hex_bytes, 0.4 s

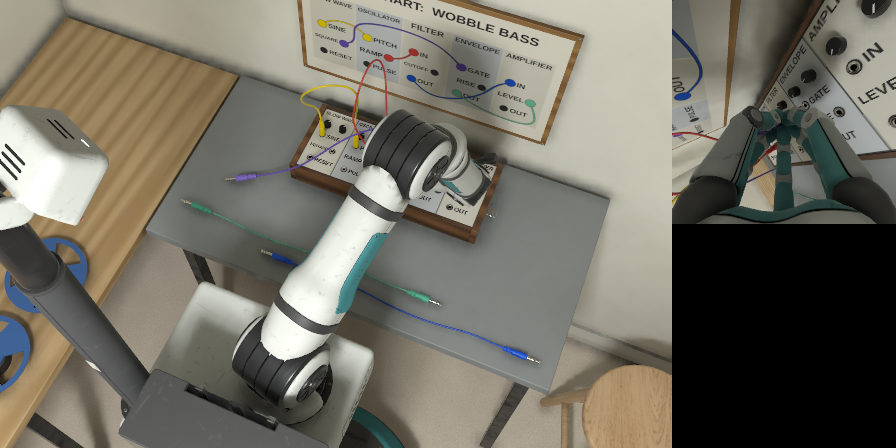R 160 1427 930, -20 71 68, -67 40 -62, 4, tips 0 -13 147, 9 -5 146, 6 6 146, -5 7 145, -17 3 148. Base. Camera 2347, -3 88 48, 100 3 0

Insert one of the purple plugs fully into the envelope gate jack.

83B83885A800800800FF0800800800800800800800800800800800800800800800800800800
